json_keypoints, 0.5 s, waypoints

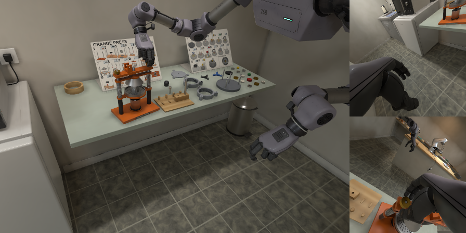R 448 -386 1049, 0 0 -100, -12 99 0, 32, tips 15 23 124, 23 70 125, 5 70 125, -11 40 66, -27 38 59. L 200 256 947, -14 -15 -98, -99 10 12, 59, tips 15 -9 124, 24 -84 125, 5 -84 126, -11 -40 66, -27 -37 60. Base. Camera 713 649 1479, -31 -75 -58, -94 35 6
{"right": {"points": [447.2, -385.4, 1169.3, 450.7, -411.8, 1049.4, 444.4, -360.0, 1049.1], "thumb": [15.3, 23.2, 124.3], "index": [22.6, 70.2, 125.0], "middle": [5.0, 70.5, 124.8], "ring": [-11.3, 39.8, 65.6], "little": [-27.0, 37.5, 59.3]}, "left": {"points": [216.7, 274.2, 1064.9, 160.9, 259.8, 952.3, 239.4, 251.7, 942.6], "thumb": [15.1, -9.5, 124.3], "index": [23.9, -83.9, 125.4], "middle": [5.0, -83.9, 125.7], "ring": [-11.3, -40.2, 65.9], "little": [-27.0, -37.2, 59.7]}, "base": [0.0, 0.0, 0.000]}

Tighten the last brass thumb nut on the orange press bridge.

{"right": {"points": [447.4, -384.9, 1168.1, 449.6, -405.5, 1048.2, 445.7, -365.4, 1048.0], "thumb": [15.3, 30.0, 124.3], "index": [22.3, 63.5, 125.0], "middle": [5.0, 63.5, 124.8], "ring": [-11.4, 39.8, 65.7], "little": [-27.1, 37.6, 59.1]}, "left": {"points": [216.7, 274.3, 1064.9, 161.0, 259.8, 952.4, 239.3, 251.8, 942.6], "thumb": [15.0, -9.7, 124.3], "index": [24.1, -84.3, 125.4], "middle": [5.0, -83.8, 125.7], "ring": [-11.6, -40.8, 65.2], "little": [-27.1, -37.2, 59.4]}}
